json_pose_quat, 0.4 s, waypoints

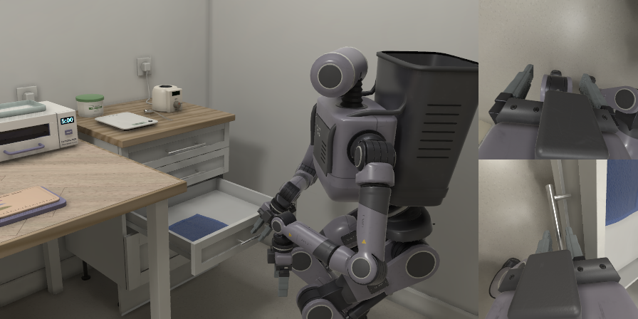R 327 -112 474, 50 -12 -86, 63 -63 45, 30. L 278 179 454, 0 0 -100, 0 -100 0, 94. Camera 484 1511 1324, -5 -94 -33, -100 4 2
{"right": {"position": [0.327, -0.112, 0.474], "rotation": [0.163, 0.879, 0.397, 0.208], "gripper": 0.030}, "left": {"position": [0.278, 0.179, 0.454], "rotation": [0.000, -1.000, 0.000, 0.000], "gripper": 0.094}}

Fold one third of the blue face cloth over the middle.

{"right": {"position": [0.342, -0.099, 0.546], "rotation": [0.134, 0.916, 0.337, 0.174]}, "left": {"position": [0.278, 0.178, 0.454]}}
